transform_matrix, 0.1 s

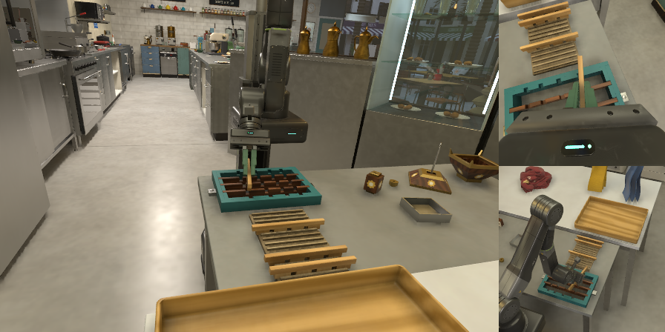R 475 -187 63, 64 -13 -75, -20 -98 0, 9. Base. Camera 1187 -381 396, -89 24 -39, 24 97 6
matrix: 0.738 -0.202 0.644 0.475 -0.151 -0.979 -0.134 -0.187 0.657 0.001 -0.754 0.063; gripper: 0.009
base: 0.000 0.000 0.000

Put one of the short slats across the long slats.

matrix: 0.750 -0.068 0.658 0.463 -0.049 -0.998 -0.047 -0.189 0.660 0.003 -0.752 0.053; gripper: 0.000
